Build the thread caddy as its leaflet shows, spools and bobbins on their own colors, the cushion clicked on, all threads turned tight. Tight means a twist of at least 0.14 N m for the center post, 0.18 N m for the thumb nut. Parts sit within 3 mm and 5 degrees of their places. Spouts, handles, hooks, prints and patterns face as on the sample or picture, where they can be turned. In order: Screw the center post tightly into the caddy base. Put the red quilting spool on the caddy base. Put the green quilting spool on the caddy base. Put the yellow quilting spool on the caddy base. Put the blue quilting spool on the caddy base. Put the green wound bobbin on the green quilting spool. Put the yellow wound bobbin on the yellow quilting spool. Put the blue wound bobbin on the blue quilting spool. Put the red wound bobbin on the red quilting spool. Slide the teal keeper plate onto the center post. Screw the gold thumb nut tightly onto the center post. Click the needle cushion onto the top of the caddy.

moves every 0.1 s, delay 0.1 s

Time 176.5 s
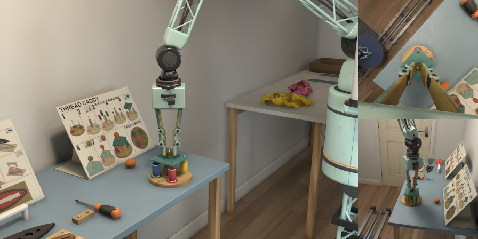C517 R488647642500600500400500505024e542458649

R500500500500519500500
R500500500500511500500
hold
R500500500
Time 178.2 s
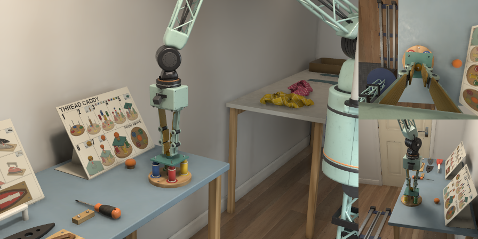C517 R488647642500600500426500567025e542458650

R500500500500511500500
hold
hold
R499500500500510500500
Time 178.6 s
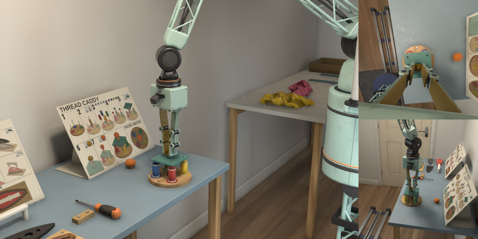C517 R488647642500600500435500576024e542458650

R499500500500518500500
R500500500500521500500
R500500500500520500500
R500500500500513500500
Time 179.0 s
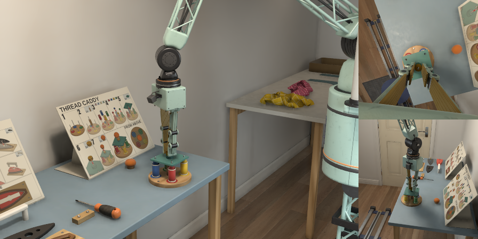C517 R488647642500600500455500589026e542458650

hold
hold
R500500500500501500510
R500500500500501500508
hold
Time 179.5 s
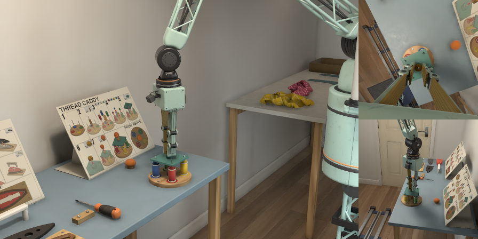C517 R488647642500600500462500592026e542458650

hold
hold
hold
R500488500
R499477501
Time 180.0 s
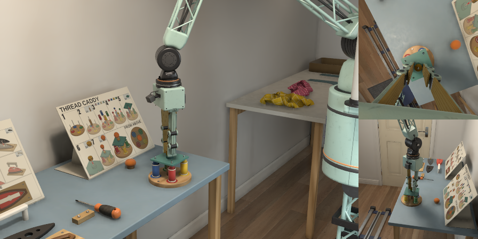C517 R488647642500600500462500593034e542458650

R496473504
R489479508500500500529
R477494515500501500500
R467506521
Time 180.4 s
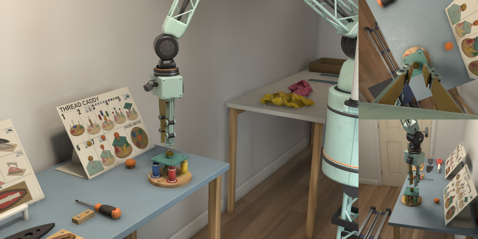C517 R485637644500600500462500593035e547452652

R461515526500501499500
R460516527500502500500
R460515527
R460515528501501502500
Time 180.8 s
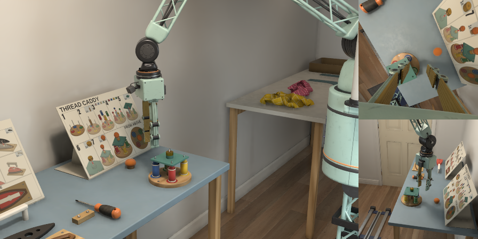C517 R468642655501600499465501594063e538462659

R460515528501502502500
R462516526
R469518521
R478519515
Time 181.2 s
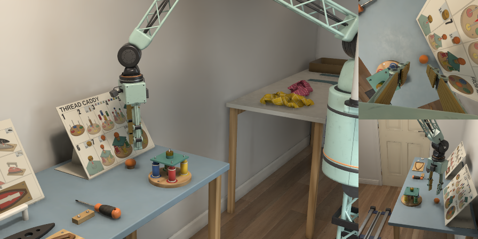C517 R452649666502600499467501594063e530475667

R489517507
R496514502
R499508500
R501504500
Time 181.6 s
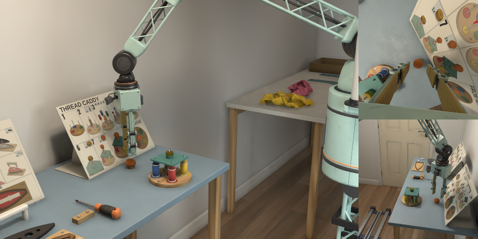C517 R448655669501600500466501594063e526483669

R500502500500501501500
hold
R500500500
hold
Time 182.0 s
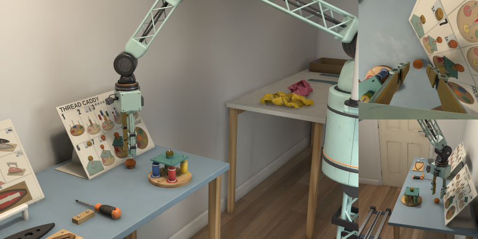C517 R448656669500600500467500594063e526483669

hold
hold
R500510500
R500521500
R500526500
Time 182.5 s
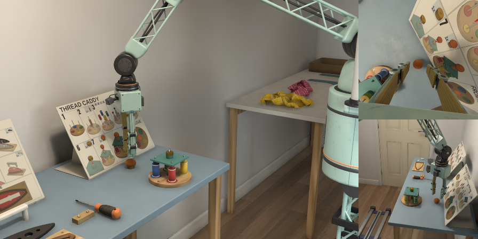C517 R448657669500600500467500594063e525484669

R500521500
R500515500
R500512500
hold
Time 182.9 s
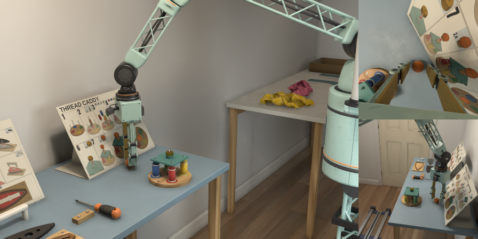C517 R448668669500600500467500594063e522492669

hold
hold
R500501500500499500460
R500500500500499500460
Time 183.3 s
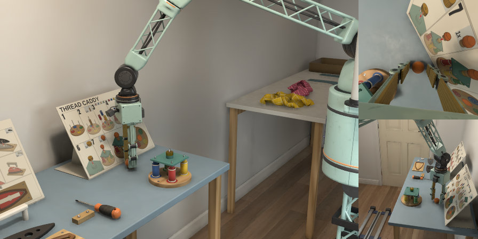C517 R448668669500600500467500594063e522492669

R500500500500500500460
R500500500500500500460
R500500500500500500460
R500500500500500500490
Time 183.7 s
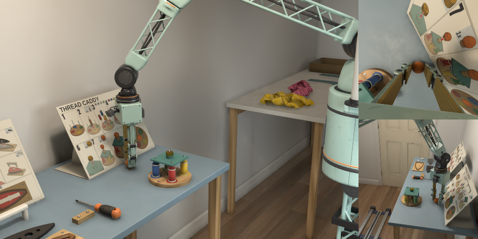C517 R448668669500600500466500594044e522492669

R500500500500500500490
R500500500500500500490
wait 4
R502488498
R507476495
R518468488500499500500
R529469481500498499500
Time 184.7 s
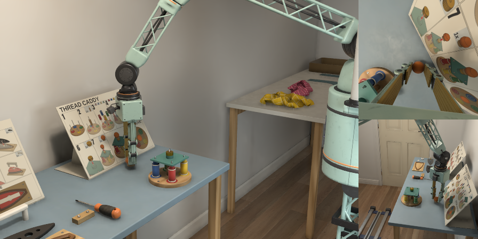C517 R450661668499600500466500594043e526483667

R534470476501496499500
R536469475501496498500
R536471475500496497500
R536471475499495497500
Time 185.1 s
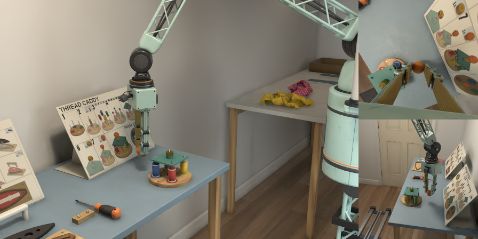C517 R463650659497600501462498593043e533469662

R537471475499495497500
R536471476500496498500
R532474478500497498500
R528479480500497497500
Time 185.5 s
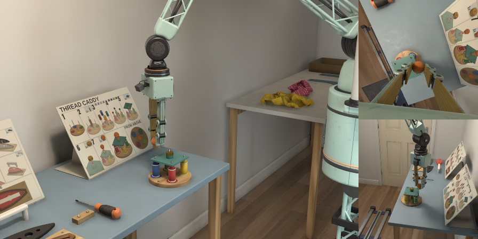C517 R478637649498600501456498590043e544454655

R520491486499498497500
R513503491
R506511496499499498500
R502512498
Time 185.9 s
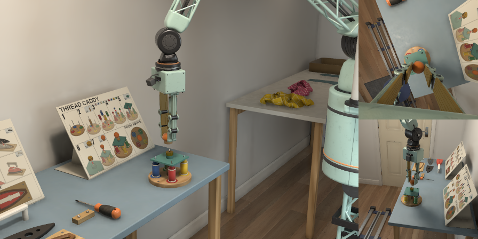C517 R487633642499600500454499589043e550448651

R500509500
R500505500
hold
R500500500
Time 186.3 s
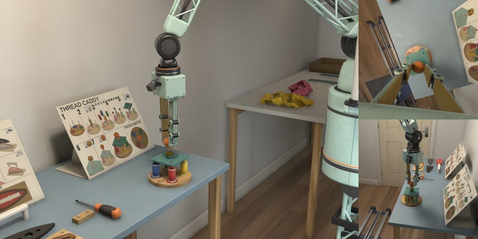C517 R488637642501600500453500588043e548451650

hold
hold
R500501500
R500503500
R500505500
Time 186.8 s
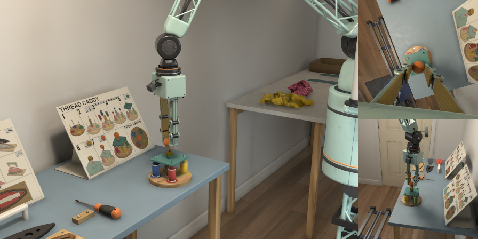C517 R488637642500600500453500588043e548451650

R500505500
R500505500
R500505500
R500505500
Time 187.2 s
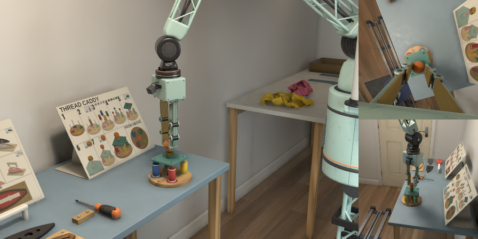C517 R488639642500600500453500588043e546452650

R500505500
R500505500
R500500500
hold
